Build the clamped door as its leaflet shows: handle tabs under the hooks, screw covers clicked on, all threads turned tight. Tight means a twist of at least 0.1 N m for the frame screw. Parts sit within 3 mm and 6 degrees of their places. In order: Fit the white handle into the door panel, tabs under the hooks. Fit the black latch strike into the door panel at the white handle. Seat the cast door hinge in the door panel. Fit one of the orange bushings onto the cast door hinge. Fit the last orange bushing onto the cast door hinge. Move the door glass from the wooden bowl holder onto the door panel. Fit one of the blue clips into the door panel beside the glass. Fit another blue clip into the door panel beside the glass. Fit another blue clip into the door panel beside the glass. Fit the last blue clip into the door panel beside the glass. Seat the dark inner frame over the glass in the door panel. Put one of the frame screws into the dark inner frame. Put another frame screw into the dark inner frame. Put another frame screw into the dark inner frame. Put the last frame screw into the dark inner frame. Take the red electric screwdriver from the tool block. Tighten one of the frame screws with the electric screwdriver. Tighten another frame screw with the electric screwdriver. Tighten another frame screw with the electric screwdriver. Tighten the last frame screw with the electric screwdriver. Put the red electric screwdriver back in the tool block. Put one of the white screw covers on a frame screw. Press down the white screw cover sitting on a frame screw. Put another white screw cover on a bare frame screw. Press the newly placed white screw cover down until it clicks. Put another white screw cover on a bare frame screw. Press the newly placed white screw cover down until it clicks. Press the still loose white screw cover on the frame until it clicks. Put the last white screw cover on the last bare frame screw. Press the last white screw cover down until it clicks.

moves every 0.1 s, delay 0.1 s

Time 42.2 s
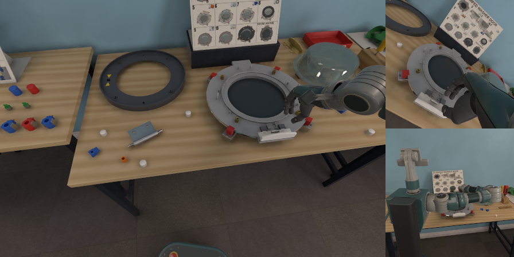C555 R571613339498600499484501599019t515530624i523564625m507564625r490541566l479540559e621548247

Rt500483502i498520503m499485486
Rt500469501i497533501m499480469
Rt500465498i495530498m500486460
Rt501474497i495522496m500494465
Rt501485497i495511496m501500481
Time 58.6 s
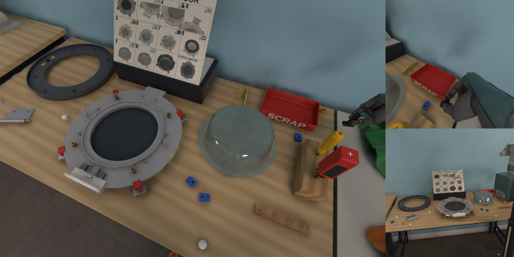C555 R619611338454588510521500598000t515535624i516555626m507545563r490542556l478541551e623555228

R478454512499502501500
R465470521498503501500
R454484526497504502500
R444493529497506502500
R438498528497506502500
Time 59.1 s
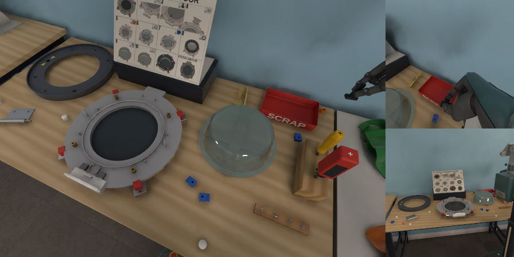C555 R606591346453588510525503597000t515535624i516555626m507545563r490542556l478541551e623553234

R435501523498506502500
R435503517498507502500
R435508509497507502500
R435513503497507503500
R436519496498507503500e493492526
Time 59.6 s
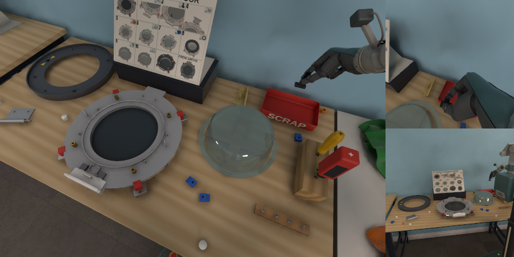C555 R573592356451586511535509593000t515535624i516555626m507545563r490542556l478541551e620554250

R436522490498507502500
R437521484498506502500
R439523479498506503500
R446520479498505503500
R454517481498505502500e487508524
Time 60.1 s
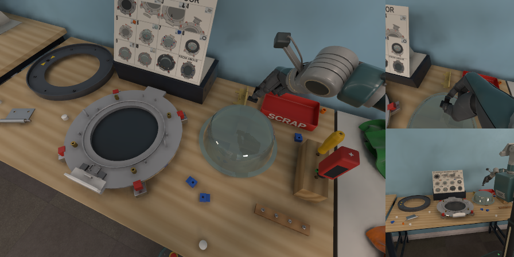C555 R540603350448585512545515588000t515535624i516555626m507545563r490542556l478541551e615555264

R466512486
R478508490499502501500
R489504494
hold
hold
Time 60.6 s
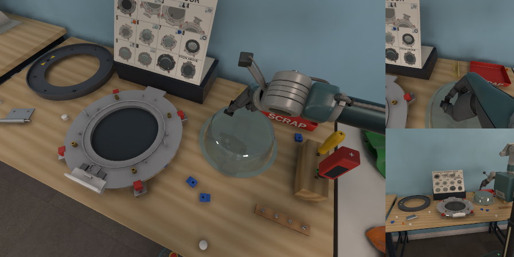C555 R525609343446583513549518585000t515535624i516556626m507545563r490542556l478541551e610558272

hold
hold
B499500501
B494505508
B483515522
B470525538
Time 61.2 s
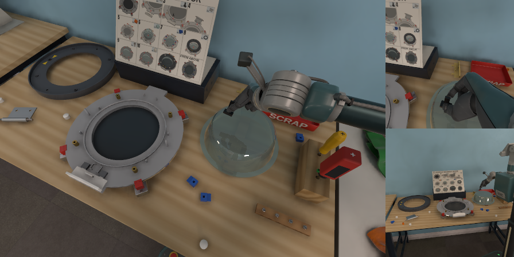C555 R525609343446583513549519585000t515535624i516556626m507545563r490542556l478541551e610558271

B460533550
B455536556
B455536556
B460532551
B469526540
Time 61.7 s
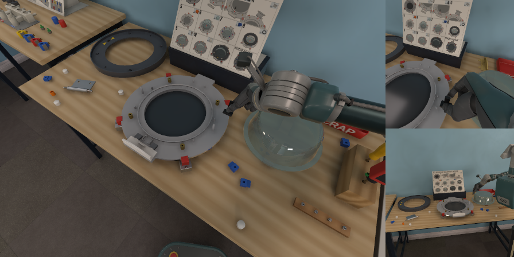C555 R525608343447584513549518585000t515535624i516556626m507545563r490542556l478541551e614558272

B480517526
hold
hold
hold
hold
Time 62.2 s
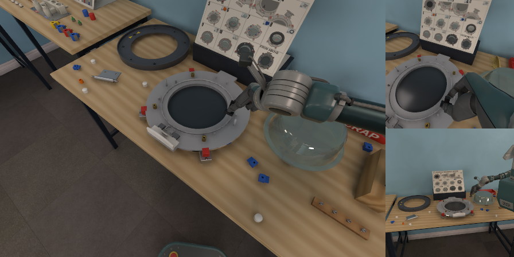C555 R526609344446583513549518585000t515535624i516556626m507545563r490542556l478541551e610558272

hold
hold
hold
hold
hold
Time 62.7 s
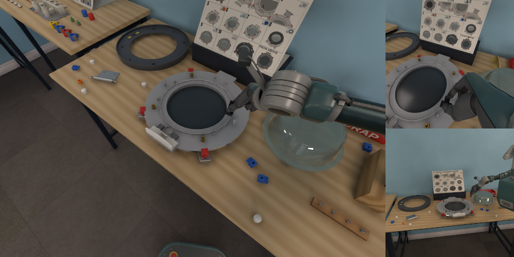C555 R525609343446583513549518585000t515535624i516556626m507545563r490542556l478541551e610558272

hold
R498500499
R492503499500501500500
R484507500
R471514502499503501500
R460521503499504502500
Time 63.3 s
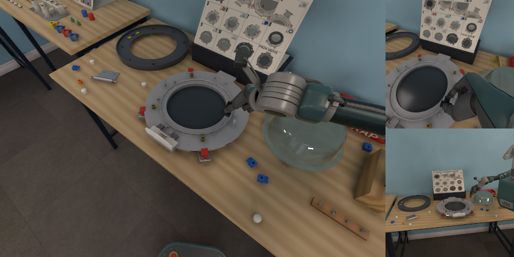C555 R522610344446583513550519585000t515535624i516556626m507545563r490542556l478541551e608559275

R448527503499505502500e465521537
R442531503499506502500e456524539
R439532503499506502500e448528537
R440532503498506503500e447529530
R446529502499506503500e450526523
